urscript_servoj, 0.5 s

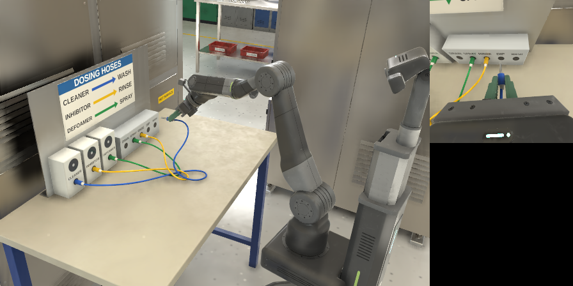R joints 5 34 66 28 41 -40, 746 -48 948, 67 25 -70, 34 -94 -1, 15. Torso joints 283. Base. Camera -345 1119 1693, 52 -71 -48, -79 -61 3
servoj([0.0858, 0.5999, 1.1438, 0.4885, 0.7089, -0.6921])
rq_move(221)
set_torso([0.283])
set_base([0.000, 0.000, 0.0000])

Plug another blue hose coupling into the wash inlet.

servoj([0.0901, 0.7684, 1.0711, 0.4116, 0.5659, -0.5739])
rq_move(255)
set_base([0.000, 0.000, 0.0001])
